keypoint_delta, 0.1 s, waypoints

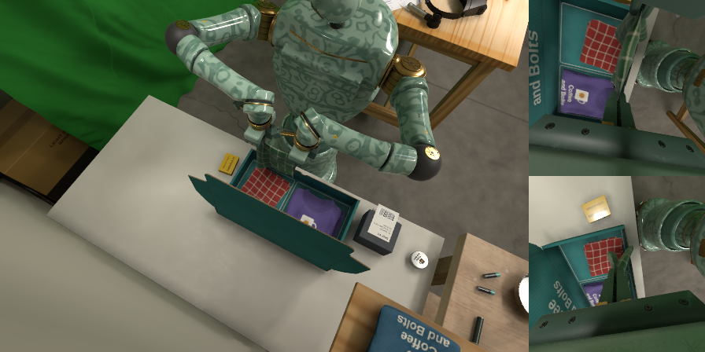R 8 854 480, 4 100 -1, 47 -1 88, 2. L 122 853 421, -5 100 4, 46 -1 89, 3. Base. Camera 1864, 2 92 39, 100 -2 0

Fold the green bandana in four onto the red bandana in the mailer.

R498501500504499505499499497 L499500500498500496503500504
